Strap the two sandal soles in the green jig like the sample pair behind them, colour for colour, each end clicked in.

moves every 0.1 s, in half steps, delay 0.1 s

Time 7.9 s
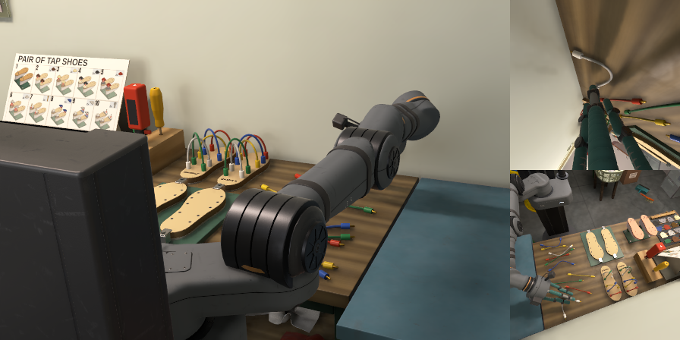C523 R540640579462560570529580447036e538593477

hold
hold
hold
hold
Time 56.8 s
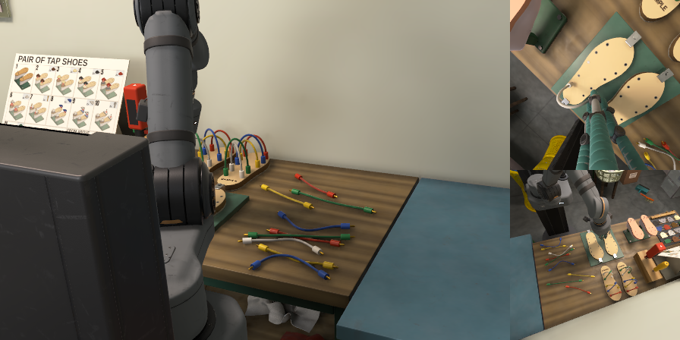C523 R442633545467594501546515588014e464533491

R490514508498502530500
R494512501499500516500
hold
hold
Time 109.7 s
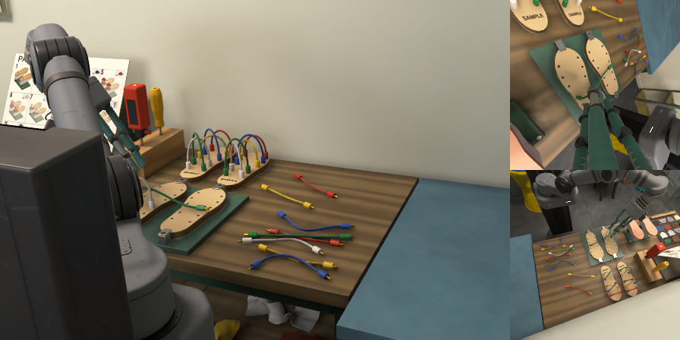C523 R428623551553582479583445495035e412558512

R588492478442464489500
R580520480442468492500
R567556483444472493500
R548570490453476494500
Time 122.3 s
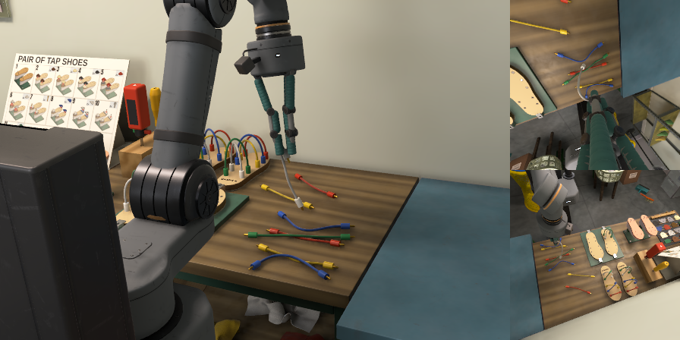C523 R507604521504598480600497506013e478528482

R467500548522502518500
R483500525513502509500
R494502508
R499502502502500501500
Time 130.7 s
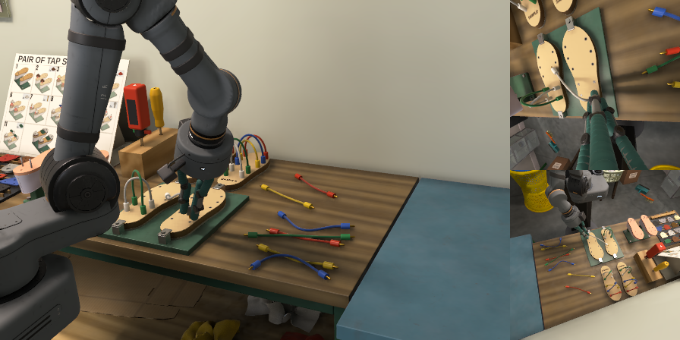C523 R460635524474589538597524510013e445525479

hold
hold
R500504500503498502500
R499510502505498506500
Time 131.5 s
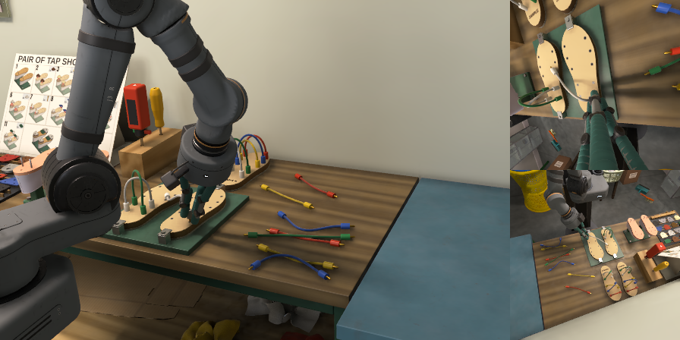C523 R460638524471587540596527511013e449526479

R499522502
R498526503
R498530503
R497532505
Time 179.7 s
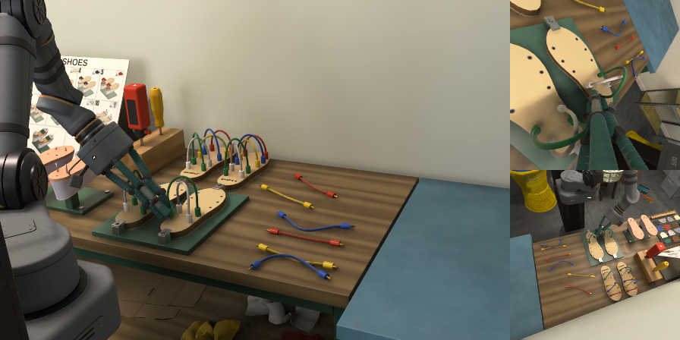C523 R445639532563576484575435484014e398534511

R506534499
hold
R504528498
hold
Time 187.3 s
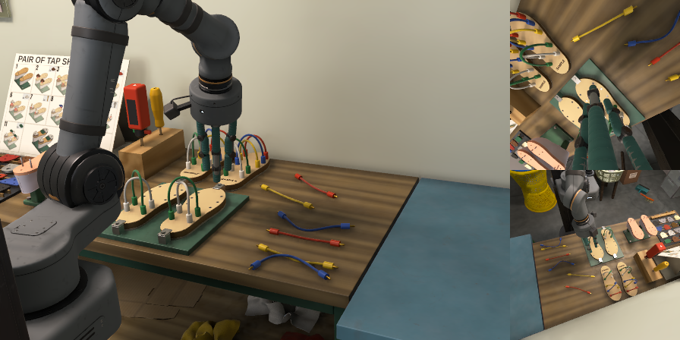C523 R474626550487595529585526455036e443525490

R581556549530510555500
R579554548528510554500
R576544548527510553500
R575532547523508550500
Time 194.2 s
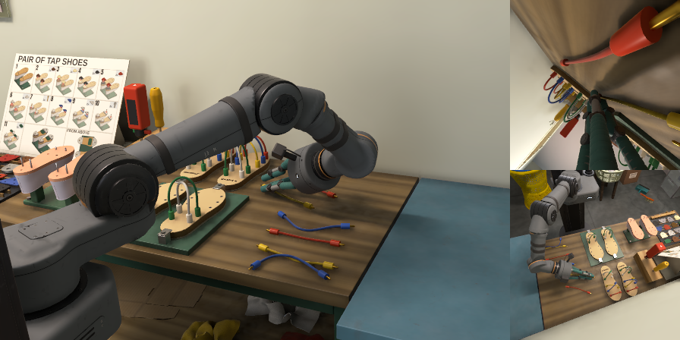C523 R498647575442547567531588464014e501576501

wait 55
R496480499493504503500
R491452499484508506500
R480424498466520513500
R469408496449532521500
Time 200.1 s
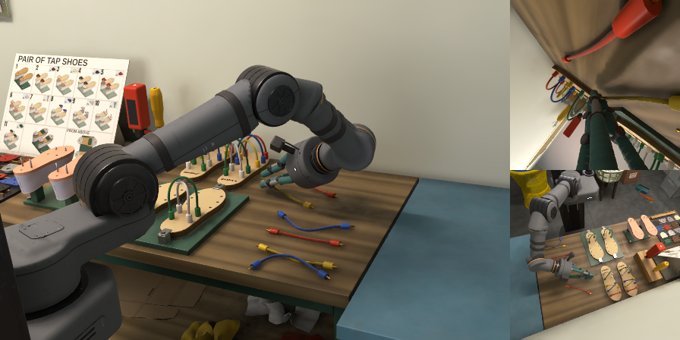C523 R498643575443550566527587458014e499571501

R465402495440540524500
R463402497440542524500
R462408495442546520500
R457414495444550517500
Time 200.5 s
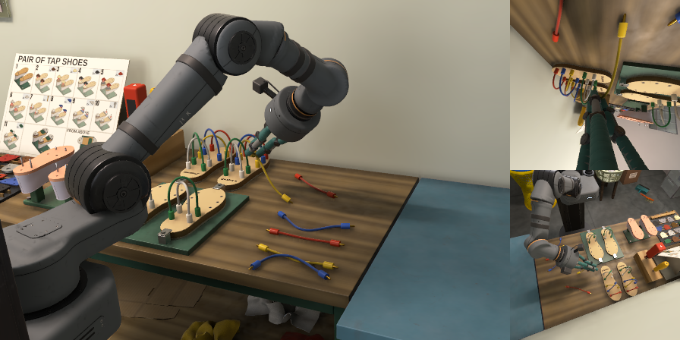C523 R491623574452567557498564423014e483548500

R449426493447554517500
R442438492448556515500
R436452490450558512500
R429464490452560510500
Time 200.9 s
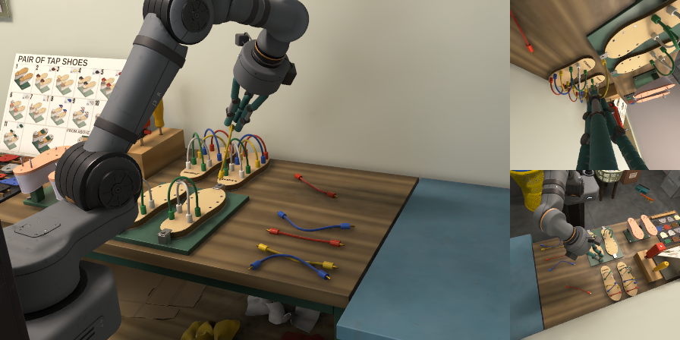C523 R481606572463582544459528413014e465536500

R419476487454562507500
R411488487456564504500
R405500485458566500500
R401510485461566497500
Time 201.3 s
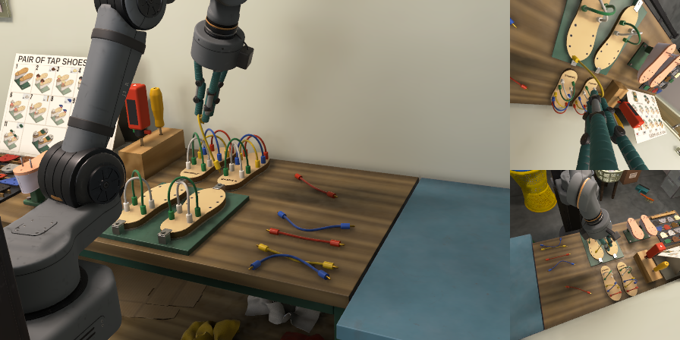C523 R464601570476593529422499437014e446530501

R399514484465568495500
R399514484467570492500
R400514482469570488500
R407516484473566486500
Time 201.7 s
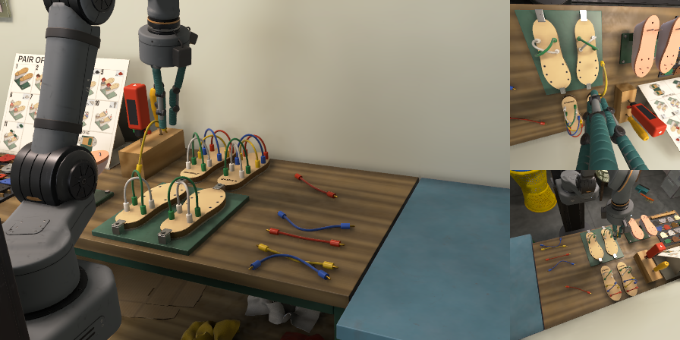C523 R443603566490599512402492484014e426528503

R436528490482544490500
R469538496491522496500
R494528498
hold
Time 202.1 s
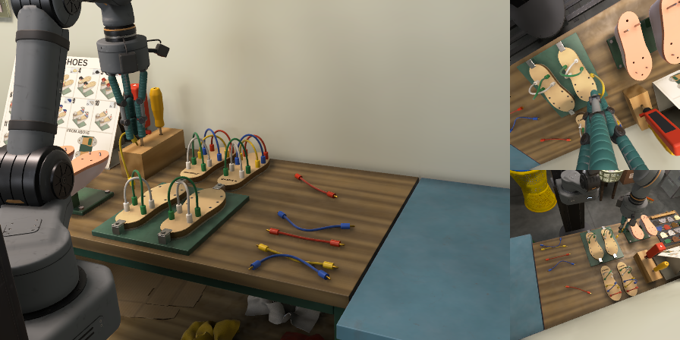C523 R428608564500600500402500519014e414529506

hold
hold
hold
hold
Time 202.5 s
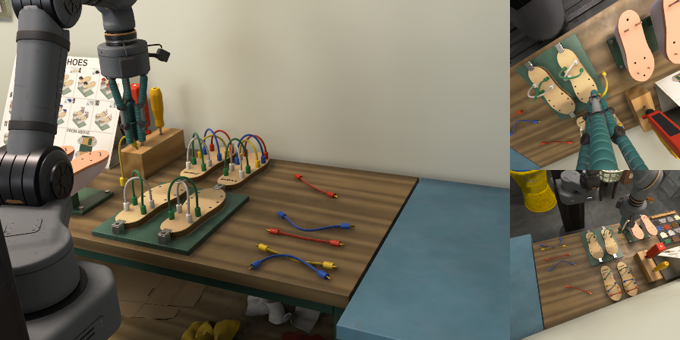C523 R429610564500600500402500519014e414529506

hold
hold
hold
hold
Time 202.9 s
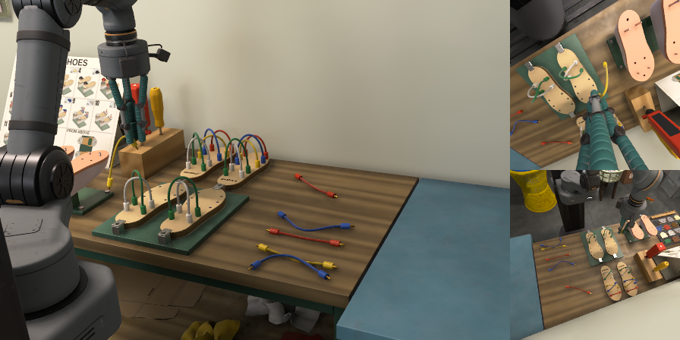C523 R429610564500600500402500519014e414529506

hold
hold
hold
hold
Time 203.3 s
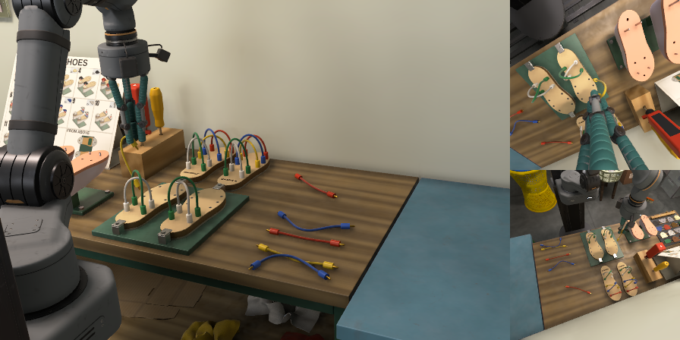C523 R429610564500600500402500519014e414529506

hold
hold
hold
hold
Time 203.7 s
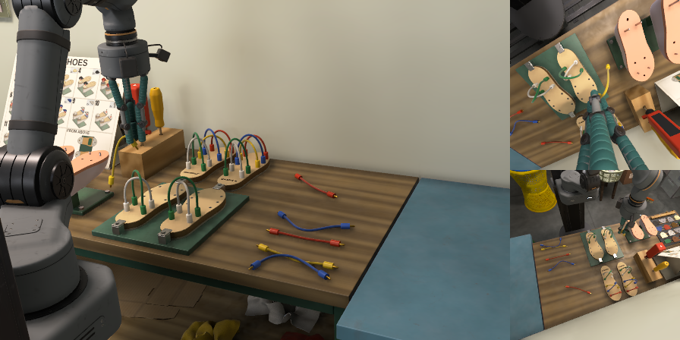C523 R429610564500600500402500519014e414529506

hold
hold
hold
hold
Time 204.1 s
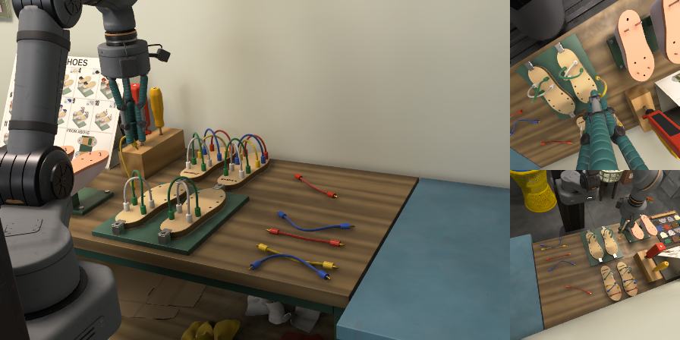C523 R429610564500600500402500519014e414529506

hold
hold
hold
hold
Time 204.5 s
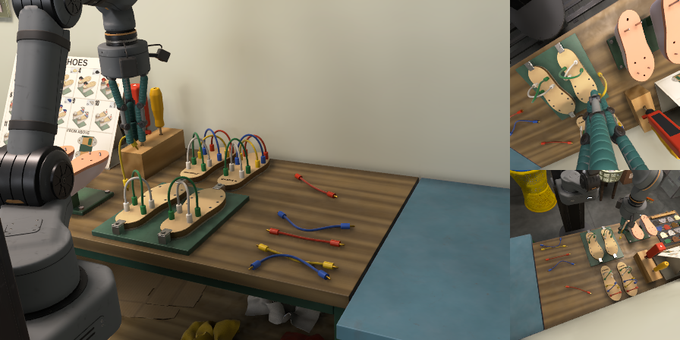C523 R429610564500600500402500519014e414529506

hold
hold
hold
hold
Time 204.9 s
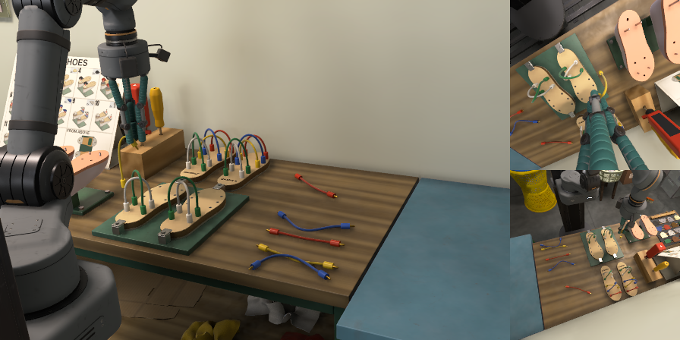C523 R429610564500600500402500519014e414529506

hold
hold
hold
hold
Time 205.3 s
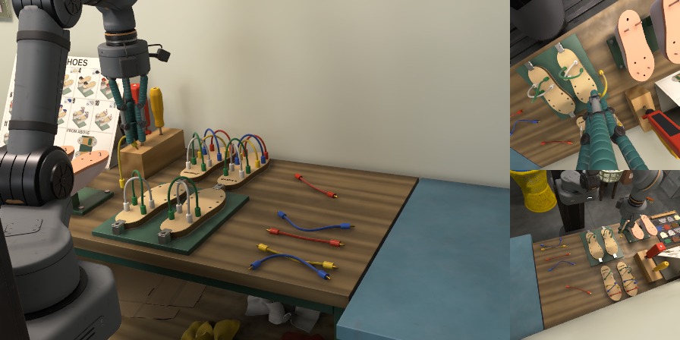C523 R429610564500600500402500519014e414529506

hold
R500520500
R502540501
R510554500501500506500
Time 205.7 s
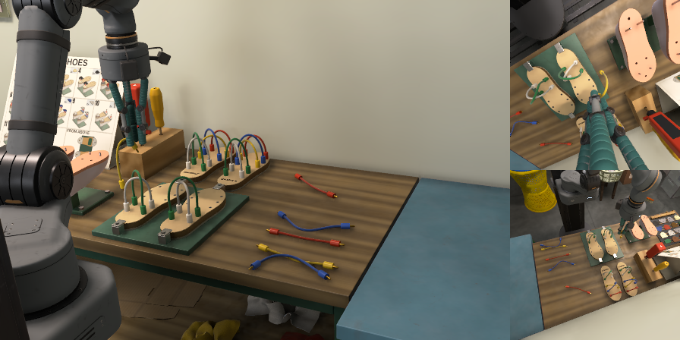C523 R429613563500600499402500519014e414530507

R519556497504500512500
R537548492506500523500
R548536490508500530500
R554530489508500535500
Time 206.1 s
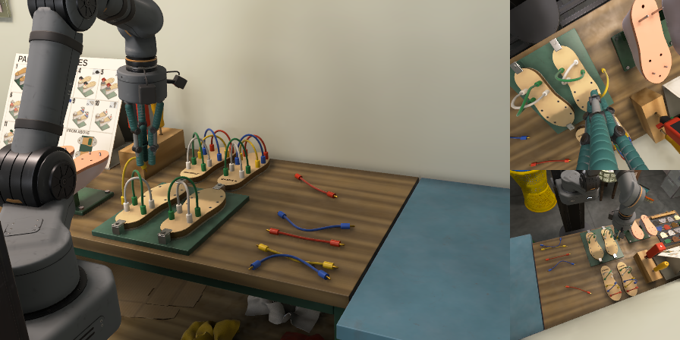C523 R434624562488599502403488519014e420531509

R552530488508500535500
R550532491507500532500
R547532492507500532500
R536530494506500526500
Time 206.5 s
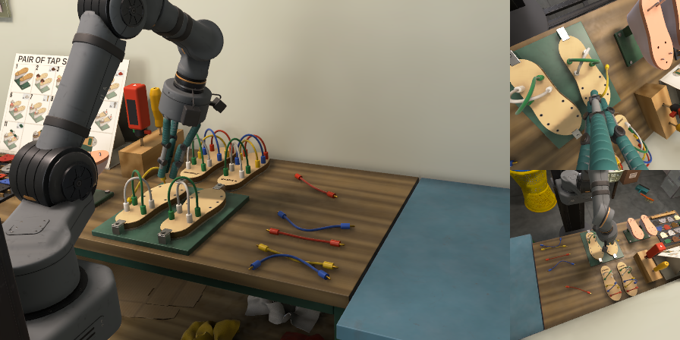C523 R445630560464593507409463518014e439535511

R523526494505502518500
R509514497501500508500
R501504498500500503500
R500500500
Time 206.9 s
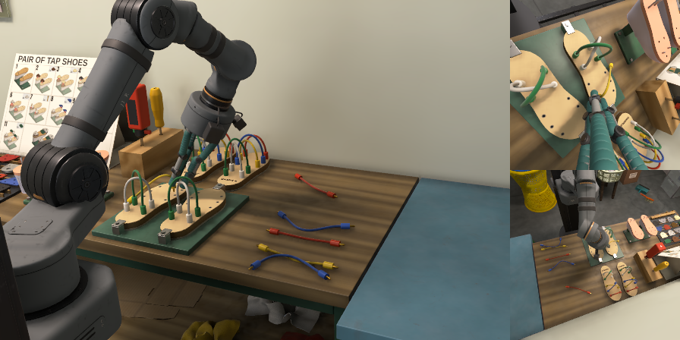C523 R450635559452587509414452517014e451541512

hold
hold
hold
hold
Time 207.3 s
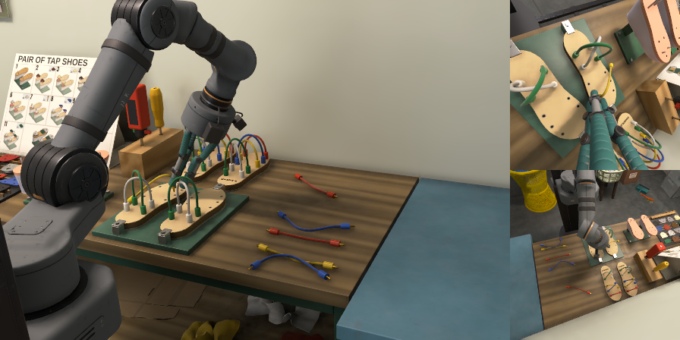C523 R450635559453588509414452517014e451541512

hold
hold
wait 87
R500506500
R500510500499500502500
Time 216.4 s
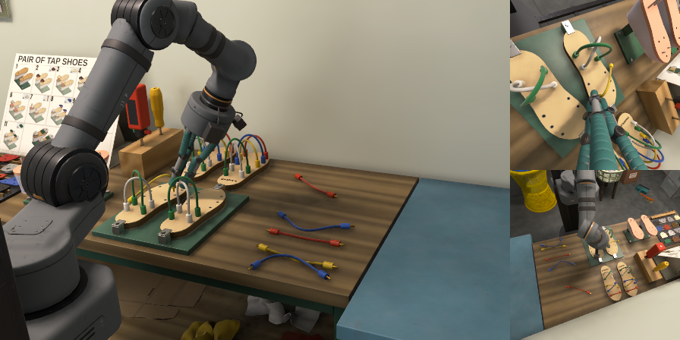C523 R450635559453588509414452517014e451541512

R500512500
R502512501
R500512500
R500514500
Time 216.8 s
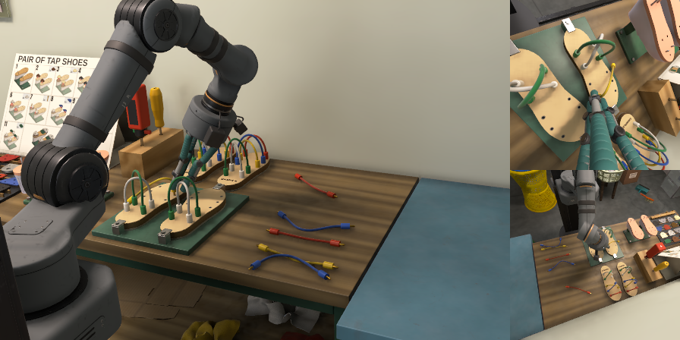C523 R450637559452587509415451517014e452542513

R498522499498500499500
R497530501
R494530501
R494532501
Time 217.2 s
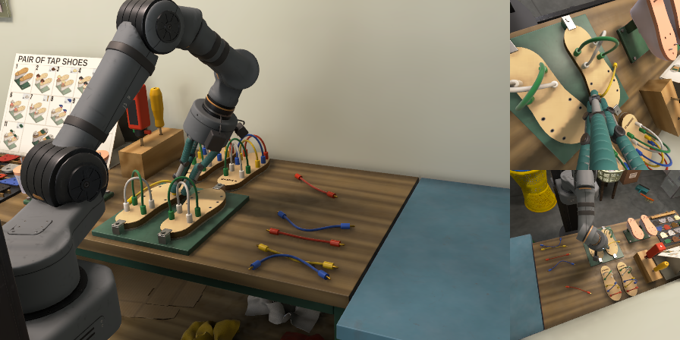C523 R450639559451587509415451518014e453543514

R494532501
hold
hold
hold
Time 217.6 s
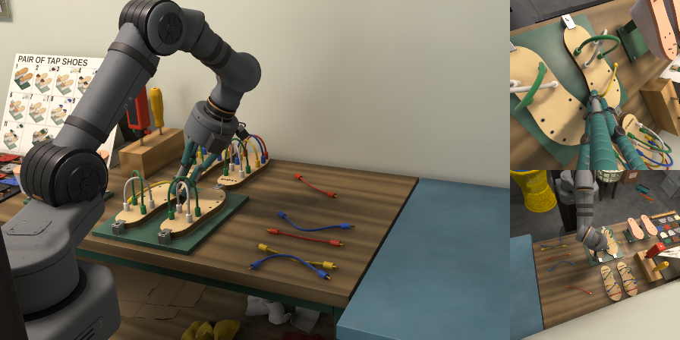C523 R450640559450586510416449518014e454544514

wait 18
R496520499
R497508500
R497502500
R497500500
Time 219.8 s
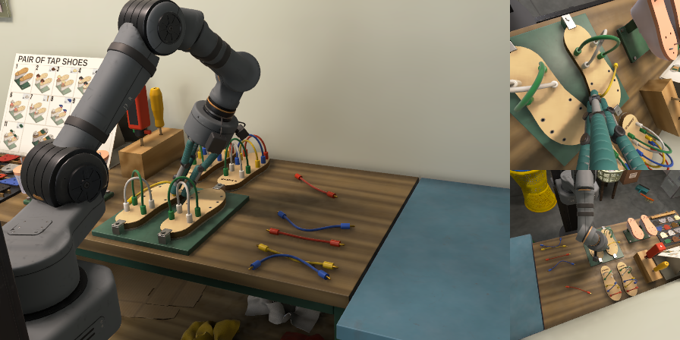C523 R450640559451587510415450518014e453544514

R498498499
hold
hold
hold
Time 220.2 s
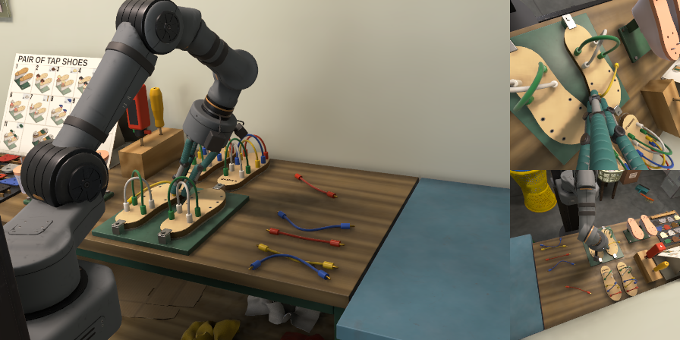C523 R450640559452587509414452518014e452543514

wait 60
R498500499499500502510
R498500499499500502506
hold
hold
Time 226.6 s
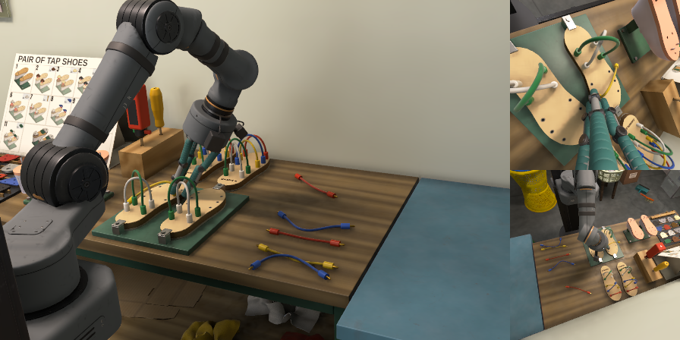C523 R450640559452587508415451518020e453543514

R502498501500498500506
R499486502501496498500
R494468501505494496515
R478460504511480491500
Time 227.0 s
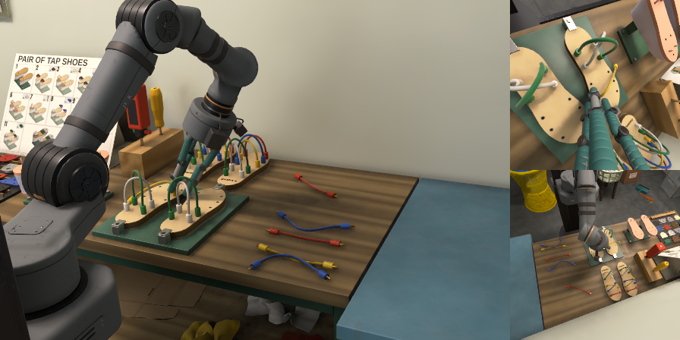C523 R449637559452588508414452516028e452543514

R458460507517464483500
R446470511520452478500
R440480512522448476500
R440486512519448477500
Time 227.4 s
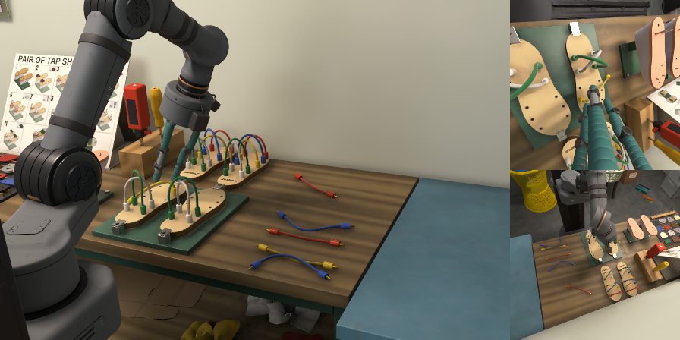C523 R440630561462592508408463485036e441536511

R440488512516448477500
R443502512516446477500
R447522509513448478500
R460530509510456482500
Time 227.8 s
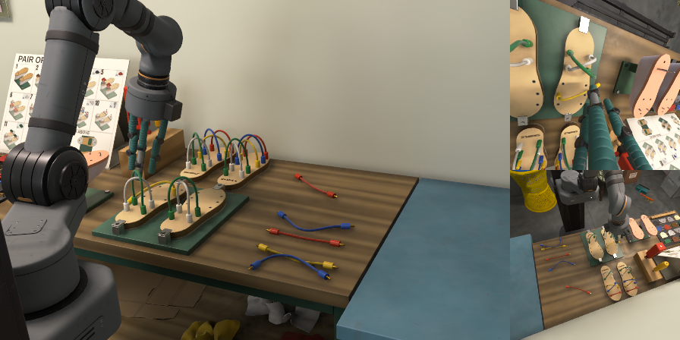C523 R428629564476597508418484446036e427531509

R471528507506468487500
R485518504503482492500
hold
R500502500
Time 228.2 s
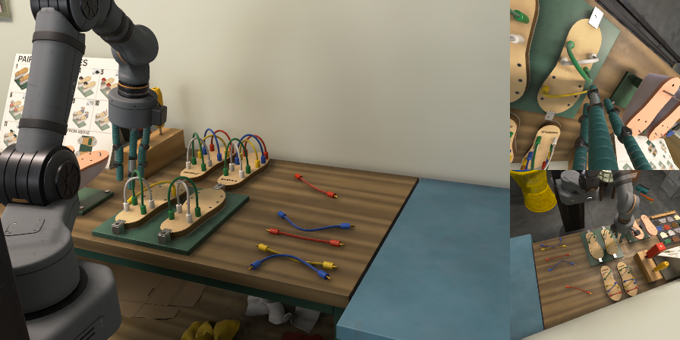C523 R422634565482598507430492429036e420532510

hold
R500500500
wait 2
R497514500502500501496
R493530503502502504491
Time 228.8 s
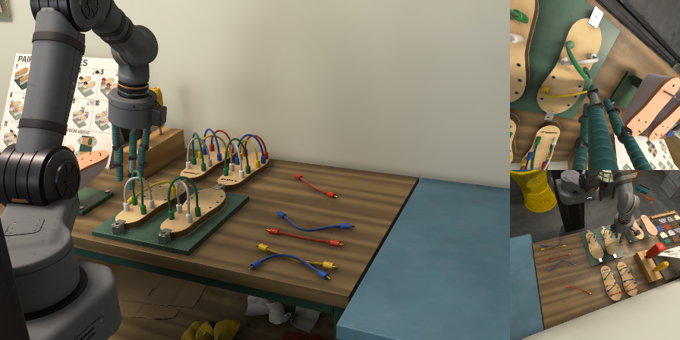C523 R422634565482598507430492429036e420532510

R492538504502502504500
R493538503502500504491
R493532503
R494524501
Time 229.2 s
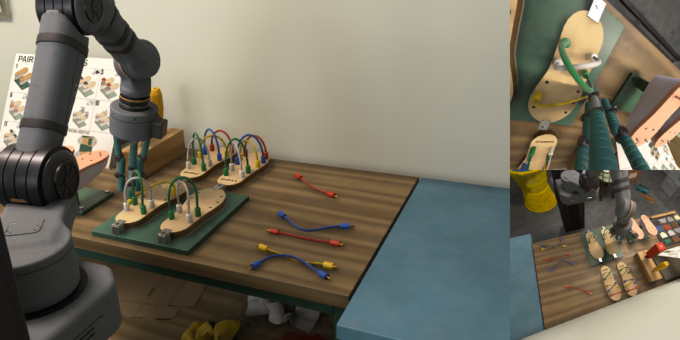C523 R421641565480598509429492430026e421534513

R496512502
hold
hold
R499504502500500500478
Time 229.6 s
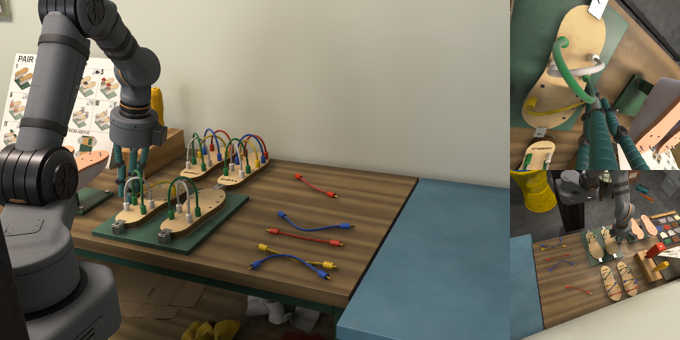C523 R420645565480597509429492430022e421535515

hold
hold
R499502502
hold
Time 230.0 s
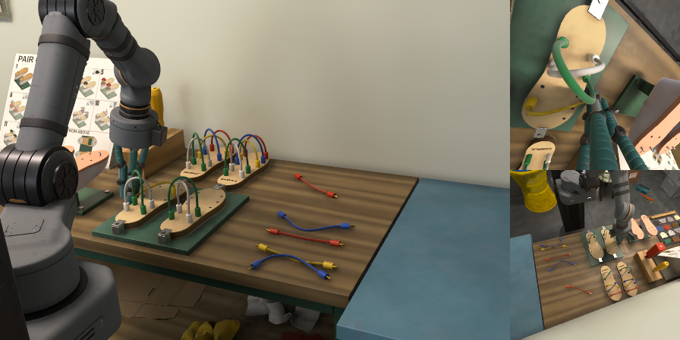C523 R420645565480598509429491430015e421535515

hold
hold
hold
hold
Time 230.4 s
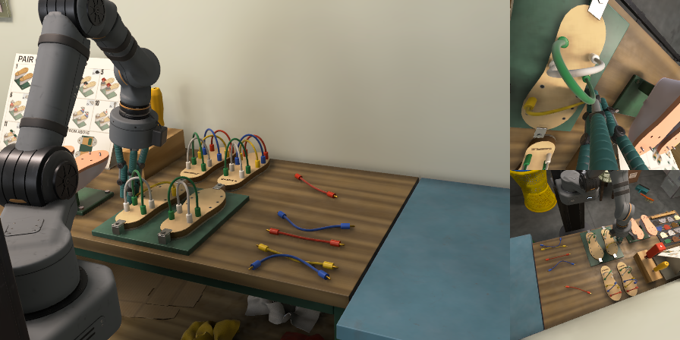C523 R420645565480598509429492430014e421535515

hold
R501488498499500494500
R504476498497498483500
R502470497496492468500
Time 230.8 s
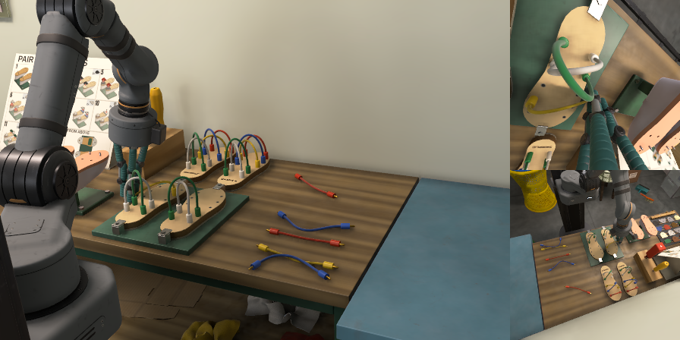C523 R421643565482598508429493430014e420535514

R501470496492490455500
R505470493489490449500
R509472494489488446500
R513476492489488446500
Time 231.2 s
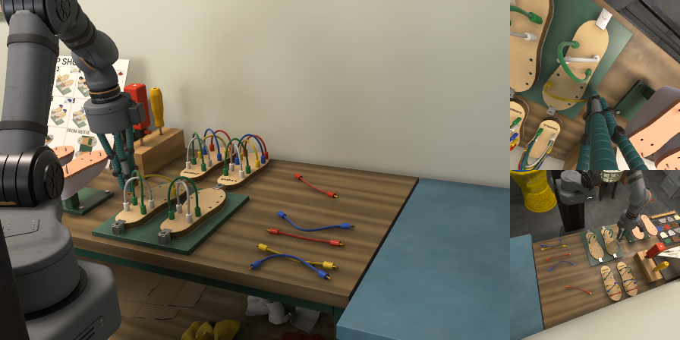C523 R421637564513599502436510424014e408533512

R517482490488490448500
R519486487486490446500
R521492488485490451500
R516502491489494463500
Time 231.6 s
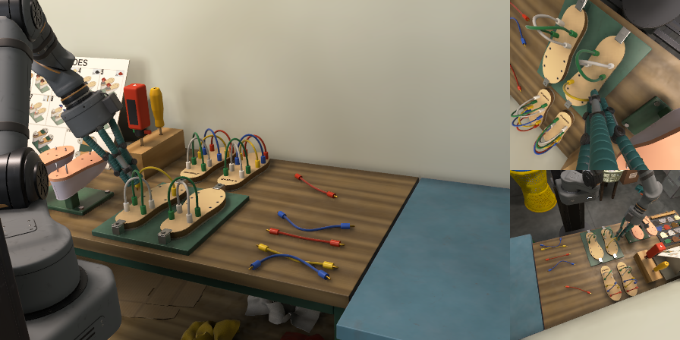C523 R425633562549587496449525418014e394536514

R509514494494496477500
R505512496
hold
hold
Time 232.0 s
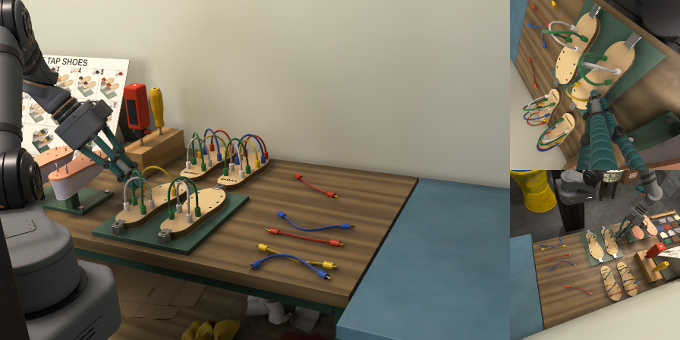C523 R426635561561579495455529415014e388540518

hold
hold
hold
hold
R500506500500500497500
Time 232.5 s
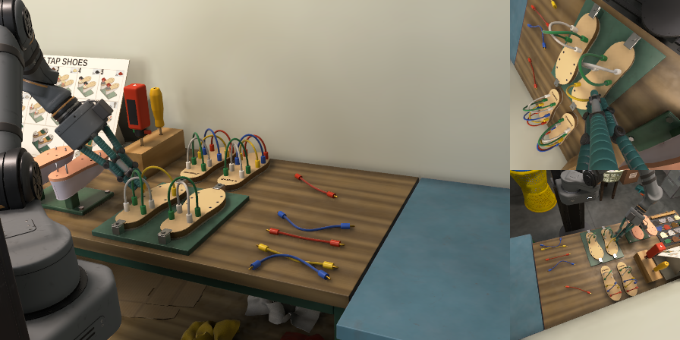C523 R426635560561579494455529415014e388540518

R500512500498500496500
R499512502
R502512501
R503512500
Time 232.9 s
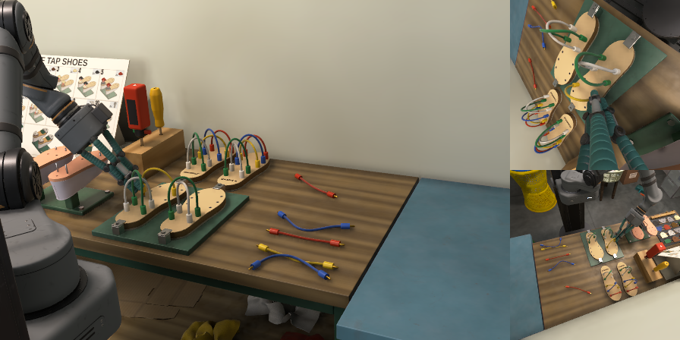C523 R426637561562578494456528415014e387542520

R503514500
R501522498
R503524500
R504528501
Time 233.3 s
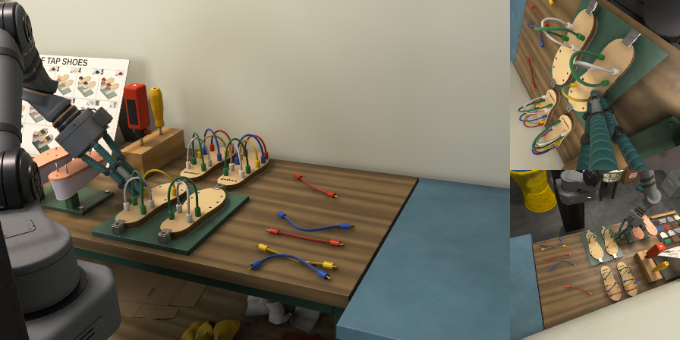C523 R426639561563578494456529415014e387543521

R506530499
hold
R506530499
hold
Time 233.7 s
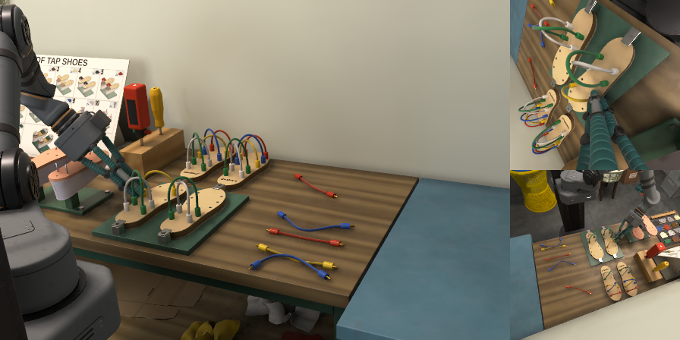C523 R426640560564576495457531415014e386544522

hold
R504518501
R503508500
R503502499
R503498499
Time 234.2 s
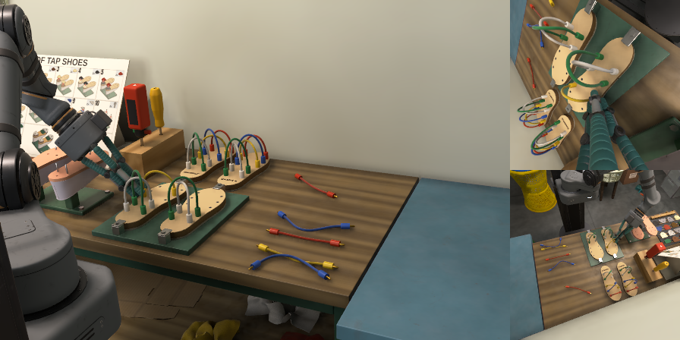C523 R426640560564577494456530415014e386544521

hold
hold
R500498500498500499510
R500498500498500499506
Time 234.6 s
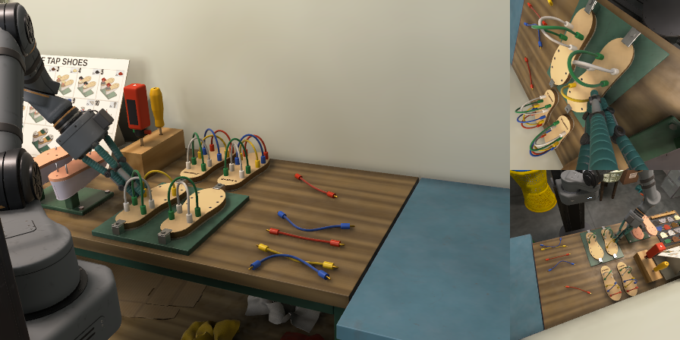C523 R426640561562578494456528415014e387543521

hold
hold
R500498500500500500503
R507480497502498501500
